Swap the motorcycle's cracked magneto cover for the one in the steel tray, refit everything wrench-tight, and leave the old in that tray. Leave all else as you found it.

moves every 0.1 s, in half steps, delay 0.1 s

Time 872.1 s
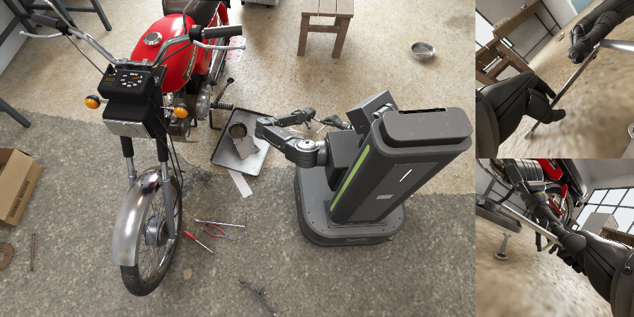C562 R601880503441574532451436559000t556580566i519540555m504541552r490537546l476538543e680841419 L585880514522596519435529430010t513478604i513447605m505463563r492466556l482467550e511806450

Lt500496500i501506500
Lt500496500i501506500
Lt500496500i501506499
Lt500495500
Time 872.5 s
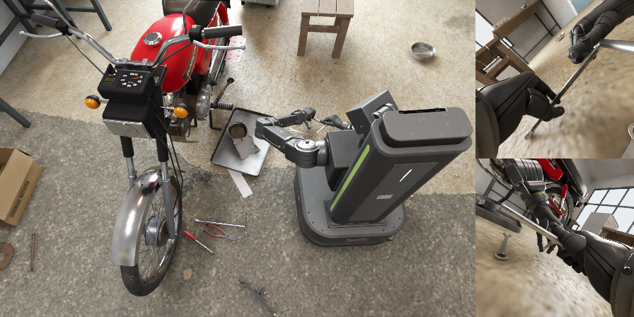C562 R601880503441574532451436559000t556580566i519540555m504541552r490537546l476538543e680841419 L585880514522596519435529430001t513472604i514454606m505463563r492466556l482467550e511806450

Lt500495500i500501500
Lt500495500
Lt500495500
Lt501486494i502516493m500500499r500500499l500500499
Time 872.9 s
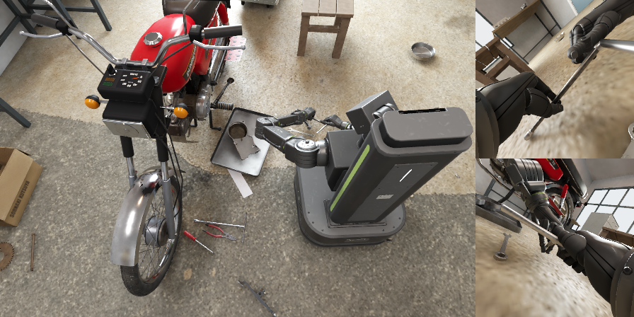C562 R601880503441574532451436559000t556580566i519540555m504541552r490537546l476538543e680841419 L585880514522596519435529430000t513467605i514455606m505463563r492466556l482467550e511806450

Lt504469481i507534478m500500497r500500497l500500498
Lt508458464i510543459l501500498
Lt509458464m500500497l501500498
Rr500501497 Lt512462467i509538462m500500497r500500498l501499498
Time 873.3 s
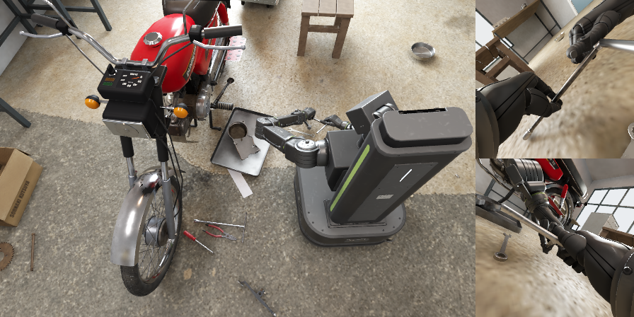C562 R601880503441574532451436559000t556580566i519540555m504541552r490537546l476538543e680841419 L585881514522596519435529430000t509460602i516462604m505463560r492466553l482467549e511806450

Ri501500496 Lt512468473i508532470m500500498r500500498
Rr500502497 Li508531471m500500498r500500498l500500498
R501490498500500503500 L500486500503500500500i508532470m500500498r500500498l500500498
R501472498502500504500r500502497 L500466497506500502500m500500498r500500498
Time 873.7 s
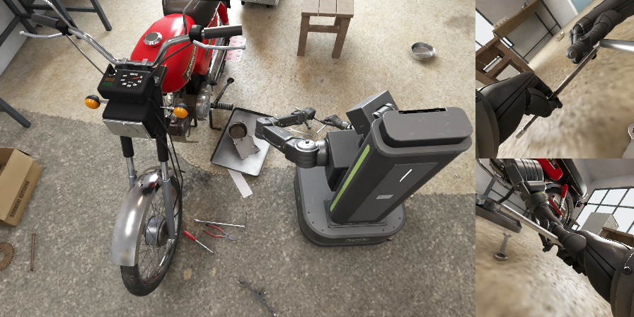C562 R601880503441574532451436559000t556580566i519539555m504542553r490536545l476538543e680841419 L585881514522596519435529430000t508455599i516465601m505462557r492466551l483466547e511806450

R503448500506500508500i500501495 L501438498510502506500
R506426502511500509500r499502497 L503414500513502509500m500500498r499500498l500500498
R513410506509500514500e531486498 L512398505513500509500
R522404511508500515500r500502497 L522392508512498511500
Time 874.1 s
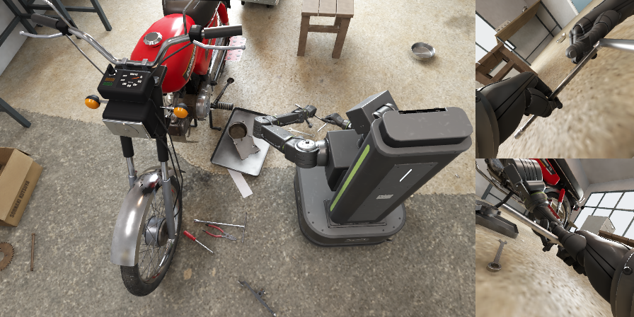C562 R602873503439571534453432557000t556581565i519539555m504542553r490536543l476538543e683840419 L585873514519595524434531431000t509455599i516466601m505462554r492466549l482466545e508803450

R534400516503500518500m500501495r500502497 L532390515511498509500i508530472m500501499r500499499l500499499e506432532
R541402523500500521500 L540390519511498509500e514428536
R549402527497498521500 L547392522509498508500
R552402529497498521500i500501495 L550392525509498508500
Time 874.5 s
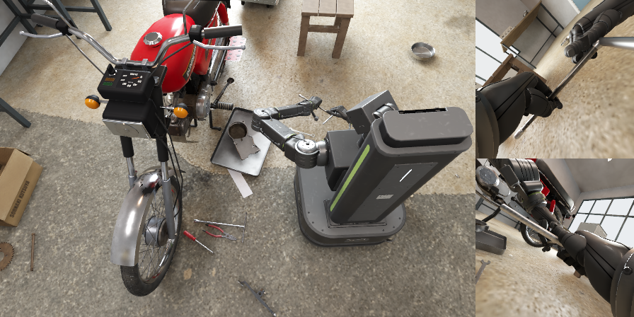C562 R606856505432564536460427555000t556580566i519539555m504542553r490535540l476538543e690836420 L590855517513594530434531432000t509455598i516467600m505461552r492465548l482466543e508792454

R556400530496498520500 L553392525510498506500t512468473i507528475r500499499
R554400529494498522500 L551392526510496506500i508529471
R556402530494498522500 L553392525509496505500i508530470
R553402530494498522500 L551390526508496507500t512469473i508530469r500499500e544428528
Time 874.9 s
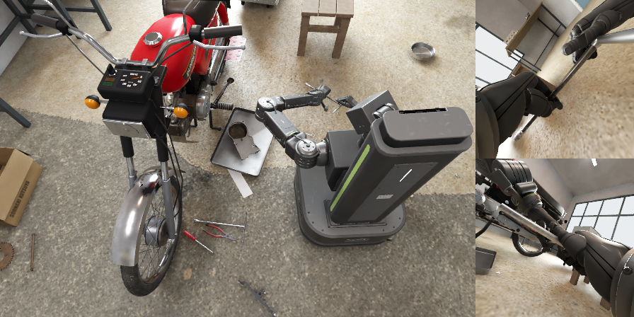C562 R614840510425557534468424556000t556580566i519539555m504542553r490535539l476538543e697831423 L598837521508593535434532432000t509455598i516468600m505461552r492465547l482465543e514781460

R555400532494500522500l499500499 L551390526508496507500e550426525
R555400532494500522500 L551390526509496508500t512469474e552430522
R550408528493500520500 L547400522509496505500e549438517
R543426524494500516500l500501499 L540416519507498504500
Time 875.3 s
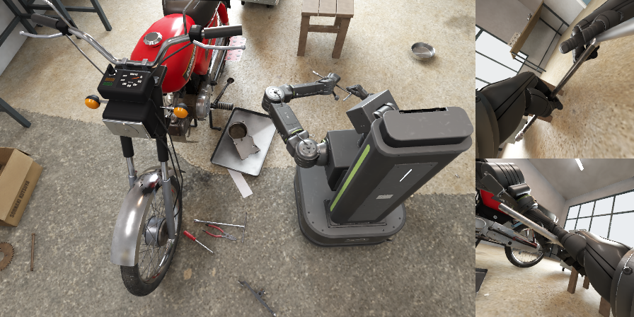C562 R621825514419549531475422557000t556580566i519539555m504542553r490535539l475537543e702825426 L606822525503592539434531432000t509454598i516469599m505461552r492464547l482465543e522770465

R530448518495500512500 L526440512506500502500
R519470511
R510488506499502504500l500501499 Lt512470475i508529470
L500494500
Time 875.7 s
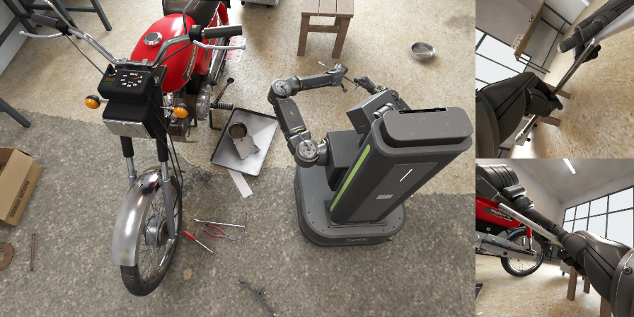C562 R627813517414543528480422559000t556580566i519539555m504542553r490535539l475537543e705822428 L612809529500591542434531432000t509454598i516469599m505461552r492464547l482465543e528762466

Ri501501495 Lt512471477
hold
Rl500501499 Li508529469
R504492501i500501495e497496497 L498488499e496492499
R504478501e497482497 L497474497e496480499
